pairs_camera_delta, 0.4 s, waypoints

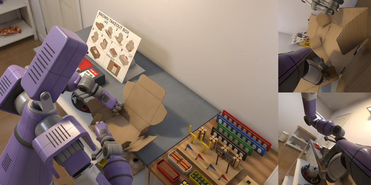R -207 199 1524, -25 20 95, -30 -95 12, 13, tips 15 34 123, 21 60 125, 4 62 125, -12 63 122. L -120 82 1661, 44 30 85, -66 -53 53, 0, tips 15 -41 124, 25 -53 125, 4 -53 125, -13 -53 122. Base. Camera 1272, 1 -72 -69

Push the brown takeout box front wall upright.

R: position x=-49 y=+20 z=+14 rotation rx=+12.7 ry=-0.7 rz=+5.4 grip=+3 thumb thumb_x=-1 thumb_y=-2 thumb_z=+0 index index_x=+0 index_y=+1 index_z=+0 middle middle_x=+0 middle_y=+1 middle_z=+0 ring ring_x=+0 ring_y=+0 ring_z=+0 | L: position x=-1 y=+4 z=+4 rotation rx=-0.2 ry=-0.6 rz=+0.4 grip=+1 thumb thumb_x=+6 thumb_y=-34 thumb_z=-18 index index_x=-6 index_y=+18 index_z=-9 middle middle_x=+1 middle_y=+9 middle_z=-5 ring ring_x=+1 ring_y=+5 ring_z=-2 | base forward=+0 left=+0 turn_left=+0.0
